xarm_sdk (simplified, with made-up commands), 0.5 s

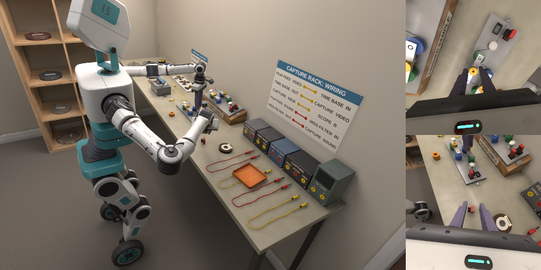R 478 -213 91, 35 55 -75, 84 -54 0, 37. L 603 91 69, -1 -1 -100, -81 -58 1, 34. Base. Camera -96 -1124 818, 43 70 -57, 87 -49 7
right.set_servo_cartesian([478.1, -213.2, 91.3, -180.0, -41.0, 57.2])
right.set_gripper_position(247)
left.set_servo_cartesian([602.8, 91.4, 68.9, 179.5, -0.2, -54.5])
left.set_gripper_position(227)
base.move(0.0, 0.0, 0.0)

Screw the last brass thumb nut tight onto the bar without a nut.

right.set_servo_cartesian([478.3, -213.1, 91.6, -180.0, -41.0, 57.2])
left.set_servo_cartesian([602.8, 91.6, 68.7, 179.5, -0.2, -54.5])
left.set_gripper_position(2)
